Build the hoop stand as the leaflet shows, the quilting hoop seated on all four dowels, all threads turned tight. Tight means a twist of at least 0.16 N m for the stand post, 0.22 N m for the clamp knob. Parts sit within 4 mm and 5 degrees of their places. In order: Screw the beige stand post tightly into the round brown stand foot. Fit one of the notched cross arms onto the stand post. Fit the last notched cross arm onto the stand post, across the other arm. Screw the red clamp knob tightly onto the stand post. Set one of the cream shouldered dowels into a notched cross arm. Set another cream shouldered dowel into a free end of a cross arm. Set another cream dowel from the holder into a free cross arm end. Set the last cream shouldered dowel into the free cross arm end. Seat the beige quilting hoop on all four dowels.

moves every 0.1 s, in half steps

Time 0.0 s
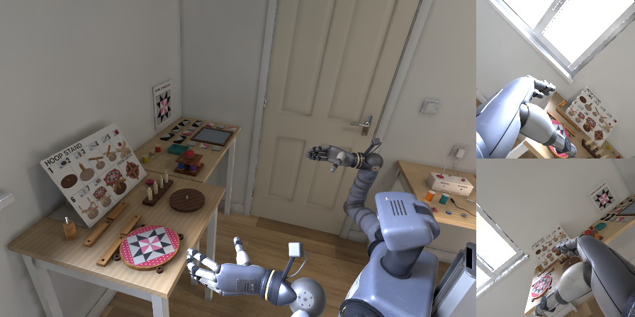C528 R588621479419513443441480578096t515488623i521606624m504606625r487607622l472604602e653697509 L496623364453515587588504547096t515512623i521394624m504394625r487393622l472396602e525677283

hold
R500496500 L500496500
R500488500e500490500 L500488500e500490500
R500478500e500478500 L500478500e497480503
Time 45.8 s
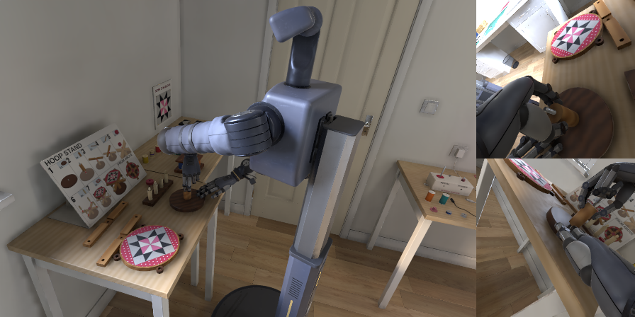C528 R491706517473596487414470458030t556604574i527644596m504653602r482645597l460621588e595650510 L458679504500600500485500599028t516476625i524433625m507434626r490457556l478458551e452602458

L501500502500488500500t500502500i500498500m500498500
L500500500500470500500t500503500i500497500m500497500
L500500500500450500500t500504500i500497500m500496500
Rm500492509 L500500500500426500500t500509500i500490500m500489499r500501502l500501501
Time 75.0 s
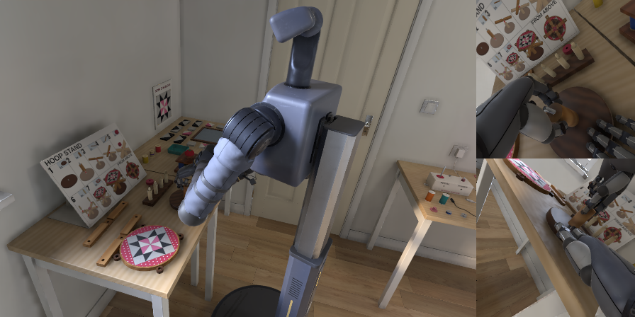C528 R491706517472595487415469458029t556604574i527644597m504652603r483644599l460621588e595650510 L457680504500600500598500478026t516475624i524433625m506434625r490460564l479461558e476644420

Rr500502497 L498500501500588500500m500513495r500500497
Ri500501498 L497500503500592500500t501473491r500500497l501500498e433462431
Rm500490510r500502496 L499498503500592500500i498515496r500500497l501500498
Rm500490509r500501496 L499500503501592497500r500500497l500500498
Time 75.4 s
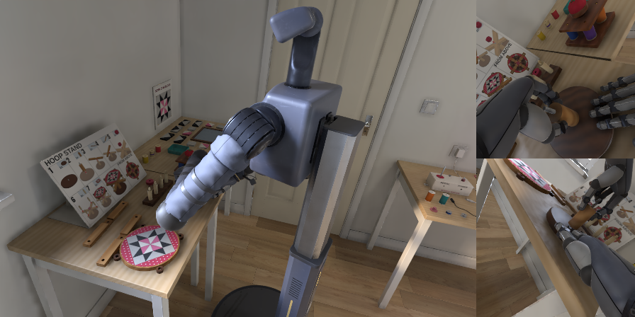C528 R491706517472595487415469458030t556604574i527643597m504653602r483645598l460621588e595650510 L457680504499600499563500423026t516475624i524433625m506434625r490460560l479461555e462637406

Ri500501499r499502495 L499500503501592497500e431438462
Rr499502496 L501500502500592500500r500499497l500500498
Ri500501499m500490510r500500501 L501500502500584500500
Ri500501499m500489511r501498504 L501500502501570497500
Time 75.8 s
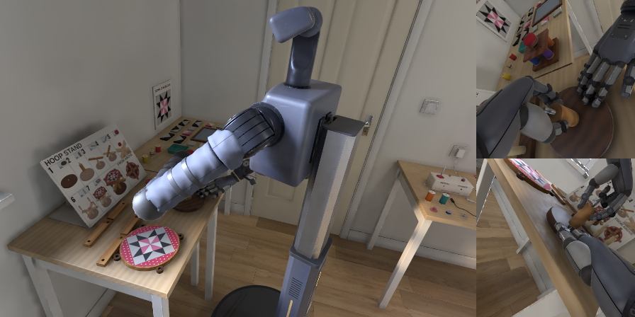C528 R491707517472595487414470458031t556604574i527645596m505654601r482646595l460621588e595650510 L457680504499600500506500400025t519475624i524434625m506435625r491459557l479461553e449624401

Ri500500498r501498503 L501500502501548497500t497473491r499499499l500499499
Ri501501498 L501500502501524497500
Ri500500499
Ri500499500 L500500500500502500500t493473490m500510496r500499499l500499499
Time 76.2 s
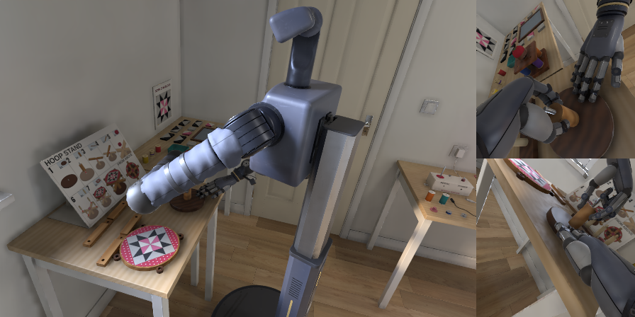C528 R491707517472595487414469458030t556604574i527644597m505654601r482645597l460621588e595650510 L457680504500600500490500400025t520475624i524434625m505435624r490458557l478460552e445619402

Ri500500499m499489512
hold
R515500504 L500500500500490500500t492473491r500499500l500499500
R532482514 L500500500500472500500
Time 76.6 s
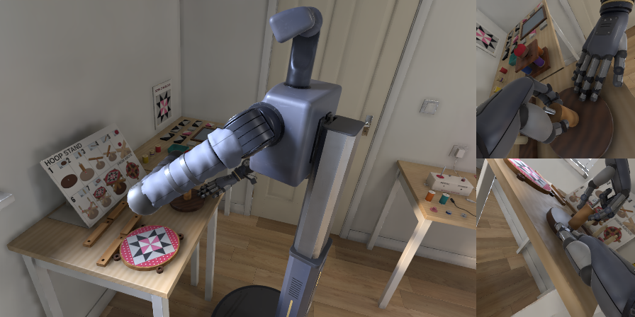C528 R493705518473595487414470458028t556604574i526642599m504651605r483645597l460621588e596650510 L458680504500600500496500400025t518474624i524434625m505435625r490457556l478458551e446620402

R543458529499502494500i501502496m500488511 L498498501500470500500t496486496i499507498m501506498
R543436544495508493500m500494505 L498498501500482500500t503500500i499500500m500501500r500501500l500501500
R524426555488514492500i500503496m500503496 L499484503t504501500i500498500m499500500
R497426563481520491500m500510490e490498528 L499454503t504502500i500497500m499499500
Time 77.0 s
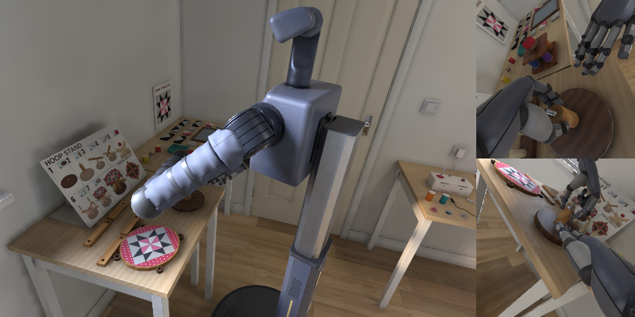C528 R499692528476596483410471466025t556604574i527642599m504645610r483645597l460621588e603647515 L458678505500600500508500400029t519477624i524433625m505433625r490458556l478459551e448623401

R477428567478524490500i500502498m501509491e469506529 L486432493501498497500t501503500i500496500m500497499
R470430567476526491500i500503497 L469426479504488489500t499507500i500491500m500492500r500501502l501500501
R470432567476528491500 L450434465508480483500t497508500i500490500m501490500r500501506l501501504
R472432567476528491500i500502497m500501499 L439448459511476480500t497505500i500493500l501501503e489462439
